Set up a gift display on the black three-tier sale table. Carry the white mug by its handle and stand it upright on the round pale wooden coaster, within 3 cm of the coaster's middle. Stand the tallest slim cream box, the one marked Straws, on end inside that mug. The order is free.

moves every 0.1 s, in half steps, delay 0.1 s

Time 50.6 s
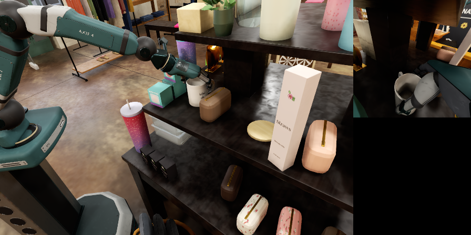C537 R506595431523586546589500454081t515498624i521594625m504595625e385518407

R498500501t500502501i500502501m500503500
Rt500503501i500500501
R492500492t500509500i500492500m500495500
R477500477498502501500t500508500
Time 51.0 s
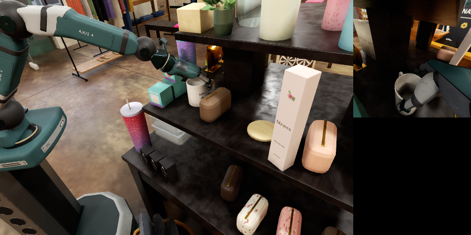C537 R505595431523586546589500454079t515502625i521595626m504596625e385518407

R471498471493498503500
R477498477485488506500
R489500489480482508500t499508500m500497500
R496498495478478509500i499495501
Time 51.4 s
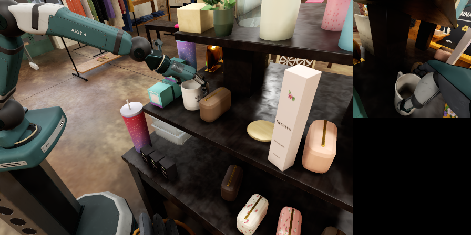C537 R501595426519589540591499459075t515503625i522592625m504594625e382516405

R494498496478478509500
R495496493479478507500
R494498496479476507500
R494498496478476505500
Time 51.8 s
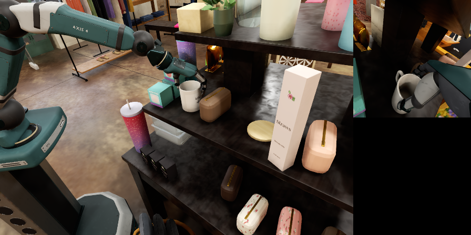C537 R499595425508596528597499474074t515503625i521592626m504594625e383516405

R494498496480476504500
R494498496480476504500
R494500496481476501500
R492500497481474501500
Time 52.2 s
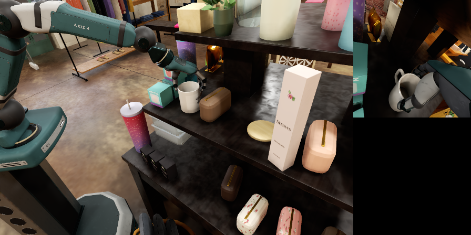C537 R498595423501599514600500492074t515504625i521592626m504594625e384517406

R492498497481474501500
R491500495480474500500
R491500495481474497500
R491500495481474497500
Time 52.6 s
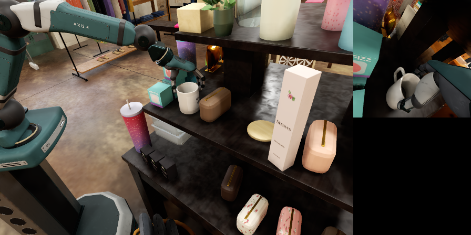C537 R496595422500600502600500509074t516504625i521592626m504594625e384517406

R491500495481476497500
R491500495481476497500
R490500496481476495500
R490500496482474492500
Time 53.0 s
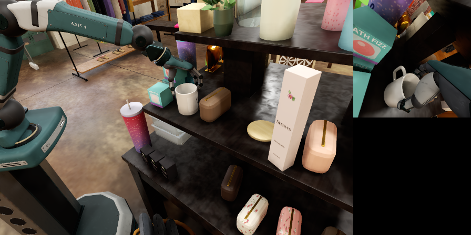C537 R494595421504599489596499527074t516504625i521592626m504594625e382516406

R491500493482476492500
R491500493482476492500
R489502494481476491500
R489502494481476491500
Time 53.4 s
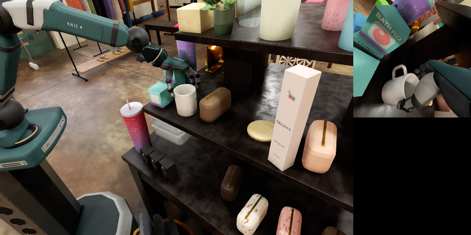C537 R493595419514596475589499546074t516504625i521592626m504594625e379514406

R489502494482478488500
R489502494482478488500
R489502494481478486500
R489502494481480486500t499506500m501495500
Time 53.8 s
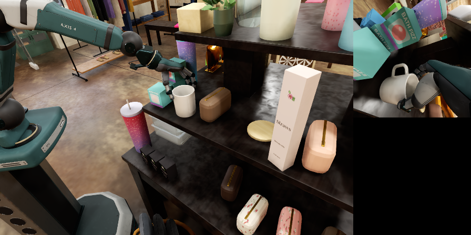C537 R491596418527590466580499560074t516504625i521592626m504594625e376512406

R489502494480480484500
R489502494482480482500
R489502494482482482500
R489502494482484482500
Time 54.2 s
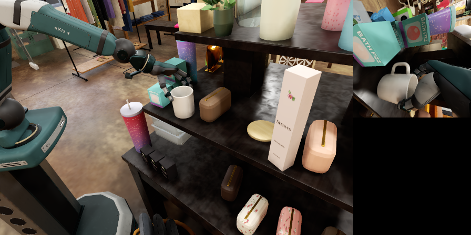C537 R489596417541582459571499570074t515503624i521592626m504594625e372510405

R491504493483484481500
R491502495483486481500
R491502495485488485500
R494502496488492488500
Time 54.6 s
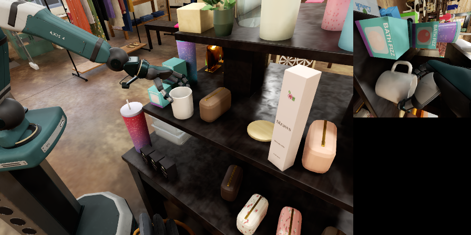C537 R488596415558568455562499578074t515503624i521592626m504594625e369509405

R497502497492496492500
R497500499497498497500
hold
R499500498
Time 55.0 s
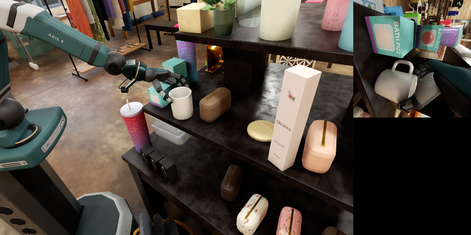C537 R487596415562563454560500580075t515503624i521592626m504594625e368508405

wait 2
Rt499506500i500497500m500497499
Rt500502500i500499500m500499500
Rt500499500i500501500m500501500
Rt500497500i500503500m500503500
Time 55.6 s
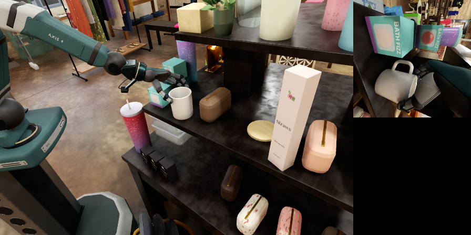C537 R487596415562563454560500580075t515503624i521592626m504594625e368508405

Rt500495500i500505500m500505500
Rt500486499i500509500m500512500
Rm500509500
Ri500506499
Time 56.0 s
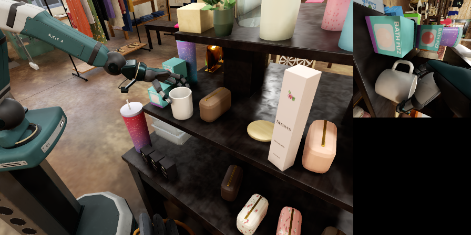C537 R487596415562563454560500580084t515499624i521597626m504599625e368508405

Ri500503499
Ri500503499
hold
hold
hold
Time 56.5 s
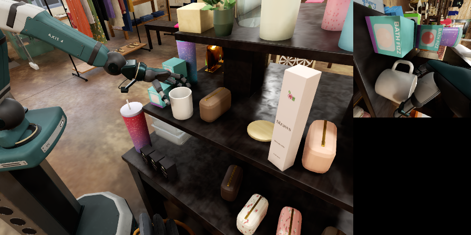C537 R487596415562563454560500580096t515488623i521606624m504606625e368508405

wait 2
R498498501
R497496503
R488484512503500503500
R477470518509502507500
R474462520517508510500
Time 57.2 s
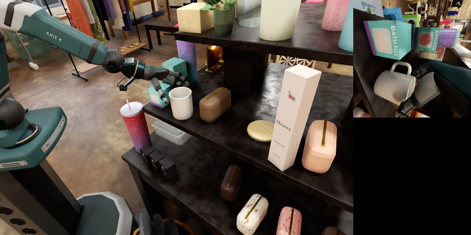C537 R485594416561565455560499580096t515488623i521606624m504606625e367508405

R479466513521512513500
R493476503523516514500
R503484497525520513500
R509488490524522512500
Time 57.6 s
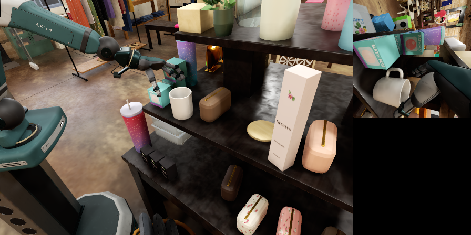C537 R482588419551577460568493573096t515488623i521606624m504606625e361506404

R510492487524524512500
R509494485524524512500
R509494485524526512500
R511492485524526512500
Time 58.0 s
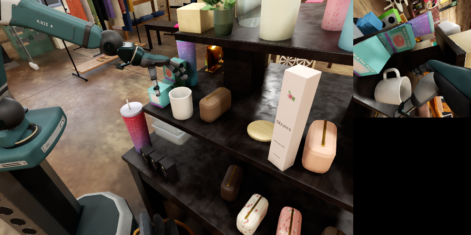C537 R483587416537587468580488559096t515488623i521606624m504606625e362506404

R511494485524526512500
R511494485524526510500
R508494484524526510500
R508494484524526510500
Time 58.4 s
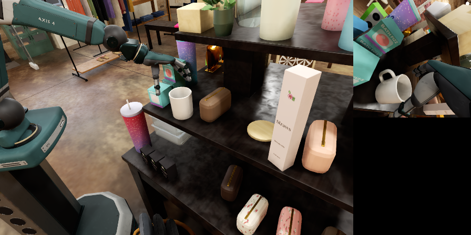C537 R485586414524594478591486540096t515488623i521606624m504606625e365507403

R507496486523526508500
R508496488522526506500
R506498489522526506500
R504498490521526504500
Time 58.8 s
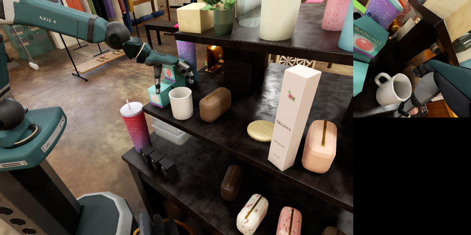C537 R486585412516598491597486519096t515488623i521606624m504606625e367508402

R502500490520524502500
R501500491520524502500
R501500493522524502500
R501500493522524500500
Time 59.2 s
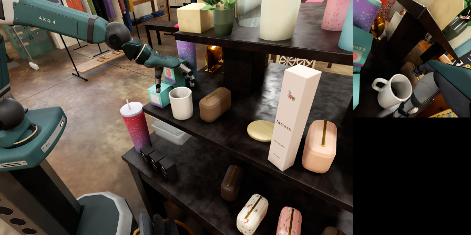C537 R486585410512599504599488499096t515488623i521606624m504606625e368508402

R500502494522524500500
R500502494522524500500
R500502494520524500500
R500502494520522500500
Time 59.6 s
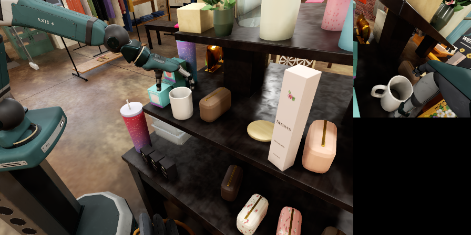C537 R487585410514597517597489480096t515488623i521606624m504606625e367508401

R500502496522524500500
R500502496522524500500
R500502494520522500500
R500502494520522500500
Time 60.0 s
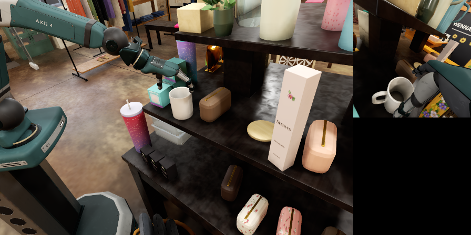C537 R487586409518594529592494462096t515488623i521606624m504606625e367508401

R500502496520520500500
R500502496515516500500
R499500498509510501500
R499500498504504500500
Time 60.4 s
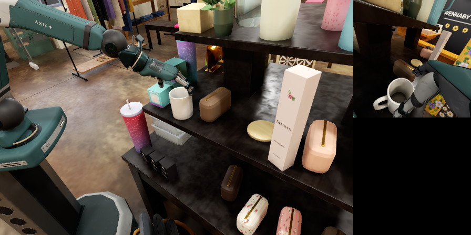C537 R487586409522590537587499450096t515488623i521606624m504606625e366508400

R499500498502502499500
hold
hold
hold
R505514507500498500500
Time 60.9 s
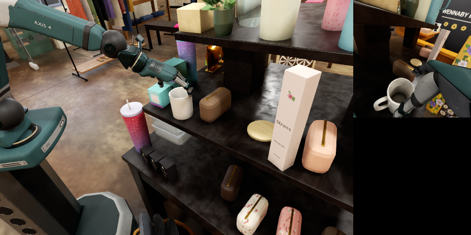C537 R487586408523589539586500448096t515488623i521606624m504606625e366508400

R507528512
R508534514500498500500
R506532515500496500500
R506530515
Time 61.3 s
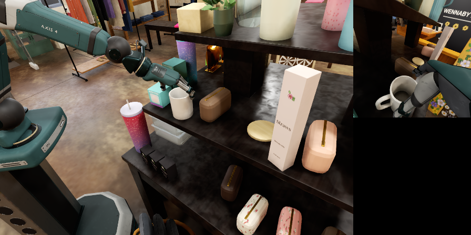C537 R488591411523589539586500450096t515488623i521606624m504606625e369509401

R507528512500498500500
R505516507
R501506502
hold
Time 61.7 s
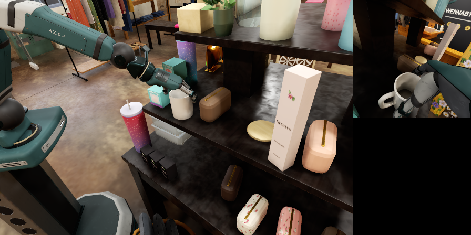C537 R489596413522589539587500451096t515488623i521606624m504606625e372510401

hold
Rt500510501i500495501m500494500
Rt500516501i500488501m500488500
Rt500514501i500486501m500488500
Rt500506500i500490500m500489500
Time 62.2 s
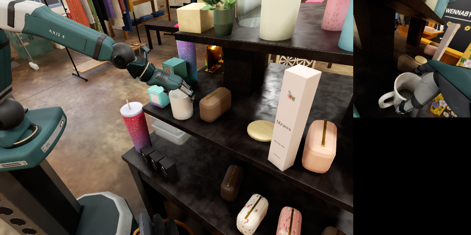C537 R489596413522589539587500451082t516500624i521596626m504598625e372510401

Ri500502500m500495500
Rt500504500i500499500m500501500
Rt500509501i500496501m500501500
Rt500511501i500494501m500498500
